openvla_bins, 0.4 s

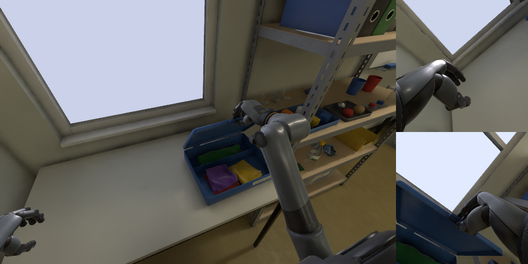R 153 -50 642, -22 26 94, -31 -93 19, 7, tips 17 36 124, 24 57 125, 6 61 124, -14 58 120. L -450 273 461, -8 55 83, 26 82 -51, 40, tips 16 -19 123, 26 -75 125, 6 -75 125, -15 -75 121. Base. Head -22 40. Camera 1500, 0 -77 -64

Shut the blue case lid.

139 161 122 149 123 134 0 127 128 127 128 128 128 128 128 128 128 128 128 128 128 128 128 128 128 106 128 128 128 128 128 128 128 128 128 128 128 128 128 128 128 128 128
